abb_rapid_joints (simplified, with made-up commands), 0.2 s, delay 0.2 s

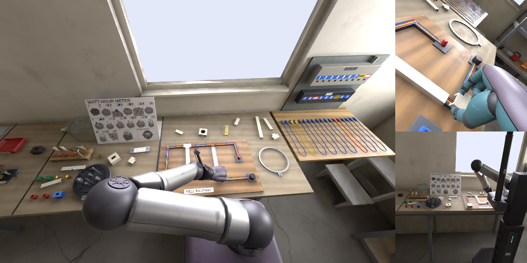R joints -82 65 -48 133 21 22 108, 322 16 908, 10 -10 -99, 13 -99 11, 11, tips 15 29 124, 15 65 125, 6 45 63, -10 43 56, -22 42 51. Torso joints 793. Base. Head -4 51. Camera 17 151 1673, 63 -5 -77, -7 -100 0
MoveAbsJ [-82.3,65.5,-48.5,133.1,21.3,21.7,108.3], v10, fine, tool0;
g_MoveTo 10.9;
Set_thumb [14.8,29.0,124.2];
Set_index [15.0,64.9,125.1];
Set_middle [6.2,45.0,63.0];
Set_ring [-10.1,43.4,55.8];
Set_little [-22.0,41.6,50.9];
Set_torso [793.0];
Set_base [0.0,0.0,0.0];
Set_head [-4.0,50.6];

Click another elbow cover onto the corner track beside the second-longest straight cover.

MoveAbsJ [-82.2,65.7,-48.1,132.8,21.5,22.2,108.4], v10, fine, tool0;
g_MoveTo 0.0;
Set_thumb [17.2,49.9,117.7];
Set_index [18.3,44.8,118.5];
Set_middle [6.1,45.0,63.0];
Set_ring [-10.3,43.7,55.6];
Set_little [-21.3,40.9,51.5];
